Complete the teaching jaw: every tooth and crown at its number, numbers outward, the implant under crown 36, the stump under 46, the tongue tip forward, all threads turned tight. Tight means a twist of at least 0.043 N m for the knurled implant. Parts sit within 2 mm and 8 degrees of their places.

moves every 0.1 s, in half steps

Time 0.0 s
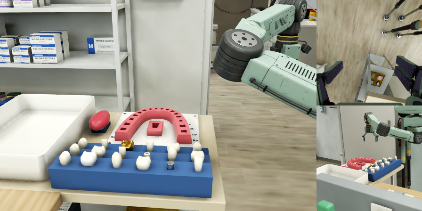C523 R602581482500600500516500401120e545539415

hold
B504497500
B513489500
B525480500
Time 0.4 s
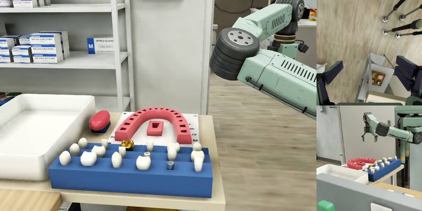C523 R599581484500600500516500401120e543539416

B535472500
B539468500
B539469500
B533473499
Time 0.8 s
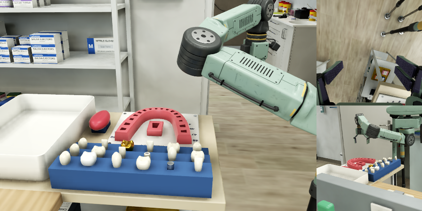C523 R582582494500600500516500401120e525539426

B524480499
B512490500
hold
hold
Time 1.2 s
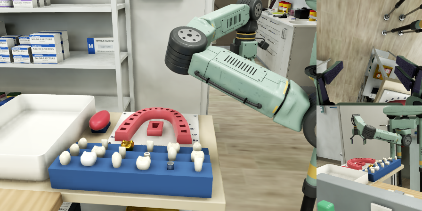C523 R574581498500600500516500401120e517539431

hold
hold
hold
hold
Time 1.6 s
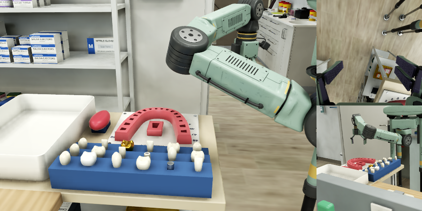C523 R575581498500600500516500401120e517539431

R493486489500492500460
R483474474500484500460
R470472448500478500460
R458478427500476500460
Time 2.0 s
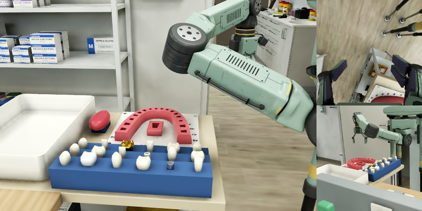C523 R570576490500600500528500404102e515536424

R451484416500476500460
R448488413498476500460
R446490411498474500460
R448492413498476500460
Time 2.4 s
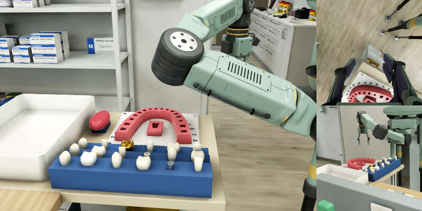C523 R558574471500600501546501411066e509537402

R448494411498476500460
R448494411498476500462e504502384
R446494411498476500500e518492377
R446494411498474500500e524502384
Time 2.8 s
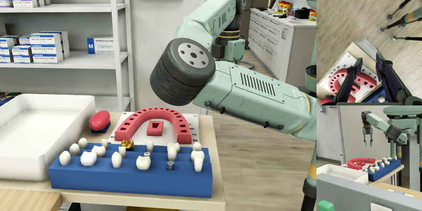C523 R548573454500600501559501420034e510537376

R448496413498474500500e534502383
R446496411498476500500e546496379
R448496411498476500500e560490384
R448498409498474500500e567494391
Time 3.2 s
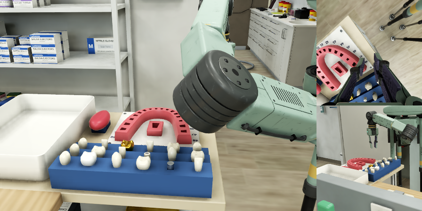C523 R535572432500600501575500434023e520538350

R448498413498476500500e563506407
R448498413498476500500e573498412
R448500411498476502500e576498420
R446500411498476502500e583490429
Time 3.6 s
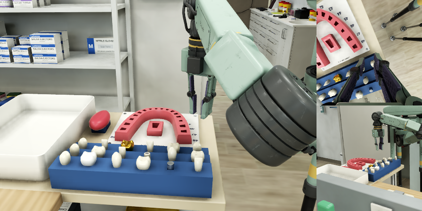C523 R524572413500600500586500449023e535538330

R448500413500476500500e573498444
R448500413500474500500e564506451
R446504413498474502500e567494460
R446508413498476502500e562492469
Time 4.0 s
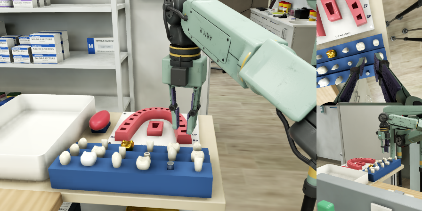C523 R512572394500600500594500466023e551538319

R453510420498476500500
R458514431500476500500
R468518450500476502500
R480520467498476502500
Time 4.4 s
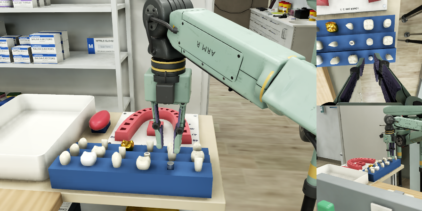C523 R504575380500600501599500484023e559540314

R491514487498486502500
hold
hold
R500500500500500500500
hold
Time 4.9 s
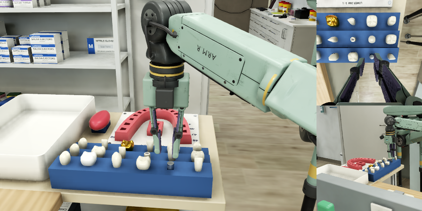C523 R503577379500600500599500488023e560541313

R506502501500498500500
R514506500
R510512499
R504516500
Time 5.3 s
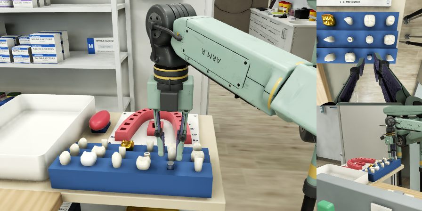C523 R505579379500600500599500489023e561541312

R500520500
R500524500
R500524500
R500522500
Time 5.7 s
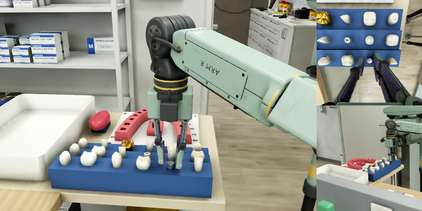C523 R505584379500600500599500489023e561544312

R500518500
R500512500
hold
hold
R500500500500500500483
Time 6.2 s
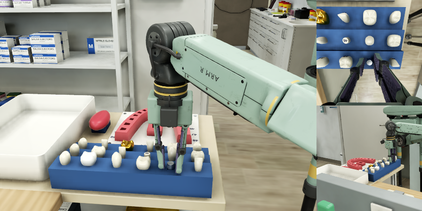C523 R505586379500600500599500489023e561545311

hold
hold
hold
hold
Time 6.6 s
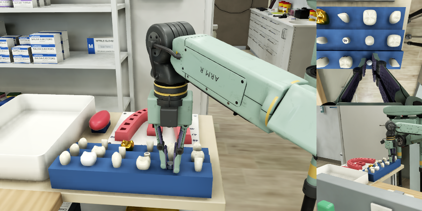C523 R505586379500600500599500489013e561545311

hold
hold
hold
hold
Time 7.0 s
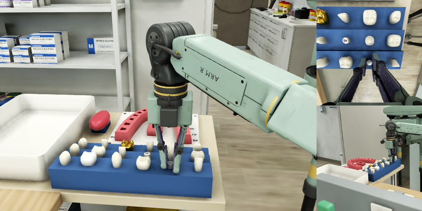C523 R505586379500600500599500489012e561545311

hold
R500478500
R500454500500498500500
R497430508500490500500
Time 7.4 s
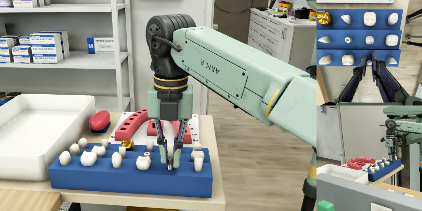C523 R505581379500600500599500490012e561543312

R492416519500482500500
R483426546500474500500
R473448573500468500500
R465472589500466500500
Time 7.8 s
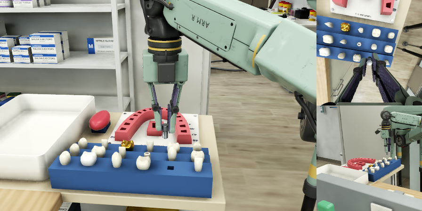C523 R502566389500600500600500508012e555530320

R463488596500466500500e426470564
R462500598500466500500e412502562
R460508598502466500500e416510565
R463514594502466502500e424512566
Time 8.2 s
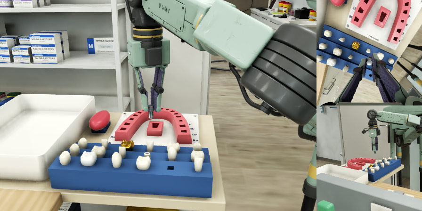C523 R493565410501600500594499533012e538526335

R465516597502464502500e427514570
R463520594500466502500e441504574
R461526596500466502500e441512578
R463530592502466502500e443522576
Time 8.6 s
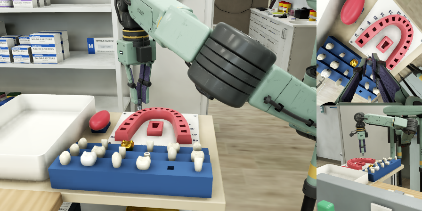C523 R485569431501600499582500557012e523528352

R465534589502466502500e453520573
R471542575502466502500
R479546556502468502500
R488542531502476500500
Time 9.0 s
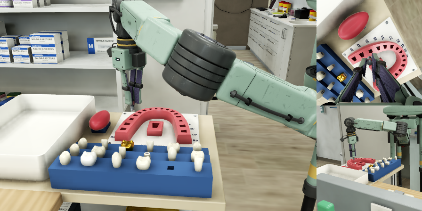C523 R479577447500600500566500576012e515532366

R495536511500484500500
R498522500
hold
R500500500502500500500
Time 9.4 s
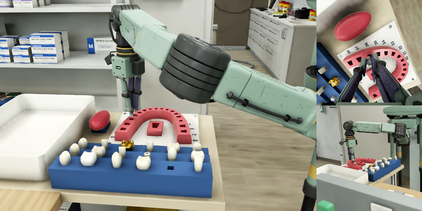C523 R479582448500600500560500580012e514533367

hold
hold
R500506500
R500514500
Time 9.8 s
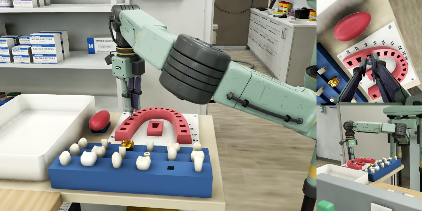C523 R479582449500600500560500580012e514533366

R500518500
R500516500
hold
R500502500
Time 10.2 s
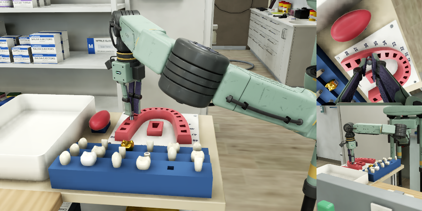C523 R479586449500600500560500580012e514535366

hold
hold
R500508500
R500514500
R500514500
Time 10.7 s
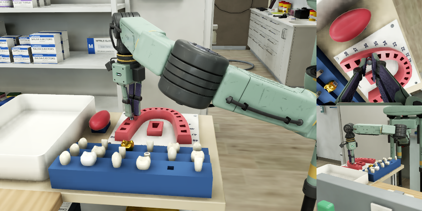C523 R479587449500600500560500580012e514535366

R500508500500506500500
R500504500500542500500
R500504500500582500500
R500504500500600500500
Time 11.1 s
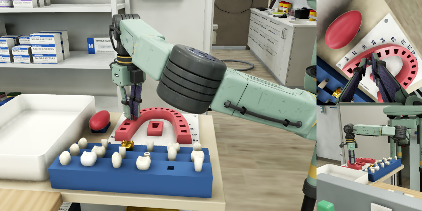C523 R479588449500600500575500566012e513538366

R500504502500604500500
R500502502500604500500
R500502502500604500500
R500502500500604500500
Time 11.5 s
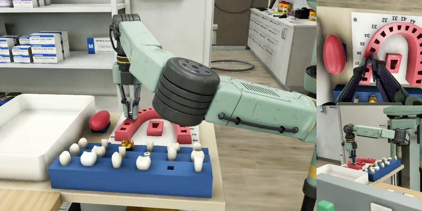C523 R479588449500600500599500484012e511543366

R500502500500600500500
R500502502500602500500e498506502
R500502502500604500500e502494500
R500502500500602500500
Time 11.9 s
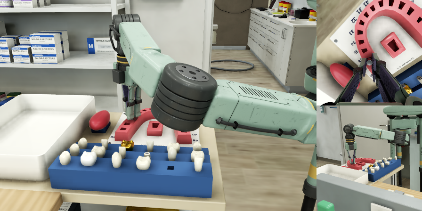C523 R479588449500600500560500420012e510545366

R500502500500602500500
R500502500500602500500e502494498
R500502502500602500500
R500502502500600500500
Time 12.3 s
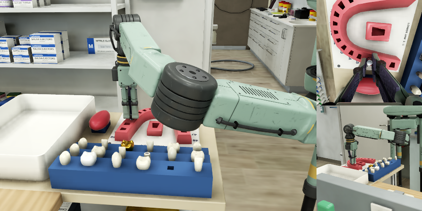C523 R479588449500600500487500401012e510546366

R500500502500600500500
R500500500500602500500
R500500502500596500500
R500500502500560500500
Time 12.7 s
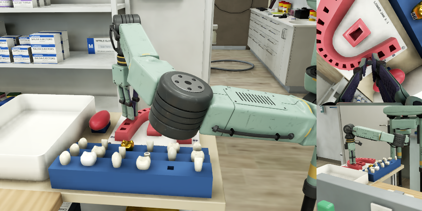C523 R479588449500600500423500436012e508550367

R500500502500520500500
hold
hold
R500500502500500500510
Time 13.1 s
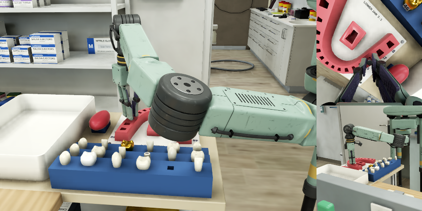C523 R479588449500600500418500443012e508550367

hold
hold
hold
R500500498500492500500
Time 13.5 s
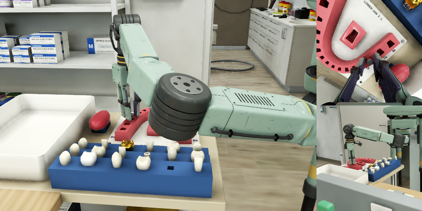C523 R479588449500600500417500444023e508550367

R500500500500454500500
R498500500500414500500
R498498500500396500500
R500498500500396500500
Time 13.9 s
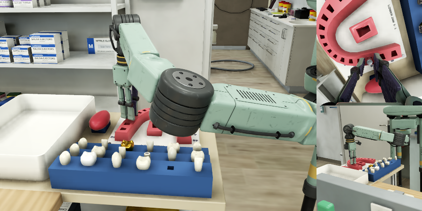C523 R479588449500600500458500409022e509547367

R500500500500394500500
R500500500500394500500
R498500498500392500500e511470495
R500500500502394500500
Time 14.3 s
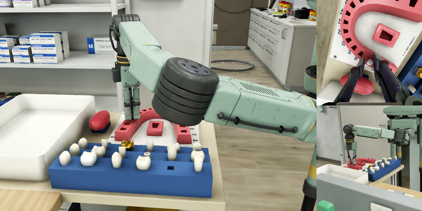C523 R479588449500600500537500407022e511542366

R500500498500396500500
R500500500500392500500
R500500500500394500500
R500500500500394500500e502496500
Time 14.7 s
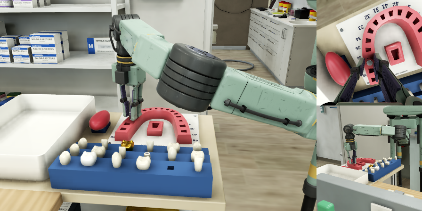C523 R479588449500600500592500462022e513536366

R500498500500396500500
R500500500500394500500e500504498
R500500498500394500500e498506498
R500500500500396500500
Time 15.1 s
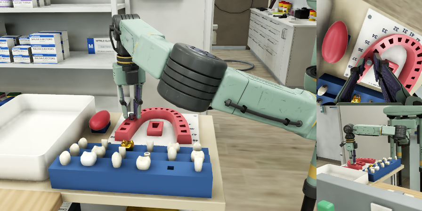C523 R479588449500600500592500539022e513537366

R500500500500392500500e500500498
R502500500500392500500e498506500
R500502500500394500500e502496500
R500500500500396500500e498502500
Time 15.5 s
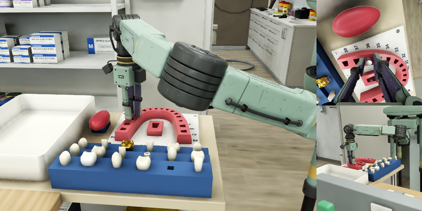C523 R479588449500600500535500594022e514536366

R502498500500394500500
R500500500500394500500e498506500
R500500500500396500500e498508500
R500502500500394500500e502498500
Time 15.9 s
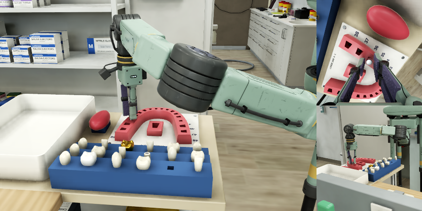C523 R479588449500600500456500590022e513537366

R500500500500396500500e498502502
R502500500500392500500
R500500500500392500500
R500498500500402500500
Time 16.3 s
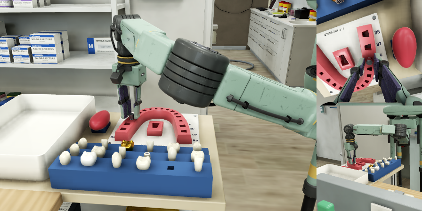C523 R479588449500600500405500531022e514534366

R500498502500438500500e506488501
R500500500
hold
R500500500500500500484
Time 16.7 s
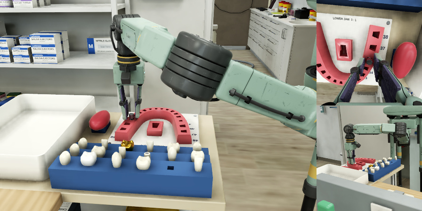C523 R479588449500600500400500504022e515532366

hold
hold
hold
hold
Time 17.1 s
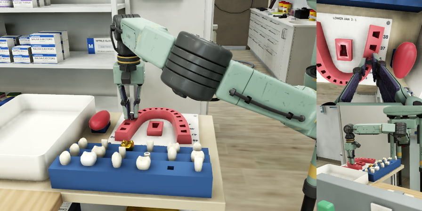C523 R479588449500600500400500504013e515532366

hold
hold
hold
R500500500500508500500
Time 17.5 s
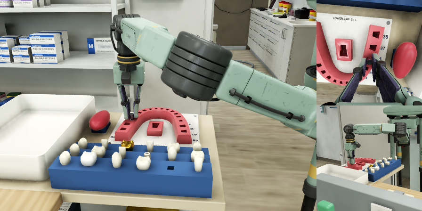C523 R479588449500600500400500504013e515532366

R500500500500542500500
R500500500500580500500
R500500500500598500500
R500500500500600500500
